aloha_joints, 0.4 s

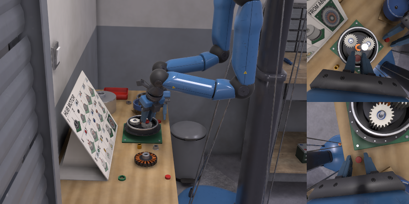R joints -23 -9 97 20 -80 111, 353 -14 28, 0 37 -93, 100 0 -1, 36. L joints -4 -10 110 17 -87 128, 414 124 91, 20 -31 -93, -84 -54 0, 20. Torso joints 782. Base. Camera 434 1633 838, -3 -91 -41, -100 2 3
[-0.075, -0.180, 1.919, 0.302, -1.511, 2.228, 0.21, -0.407, -0.151, 1.694, 0.357, -1.400, 1.944, 0.38, 0.782, 0.000, 0.000, 0.000]

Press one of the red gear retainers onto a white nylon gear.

[-0.069, -0.184, 1.904, 0.308, -1.487, 2.215, 0.00, -0.405, -0.148, 1.661, 0.358, -1.372, 1.931, 0.38, 0.782, 0.000, 0.000, 0.000]
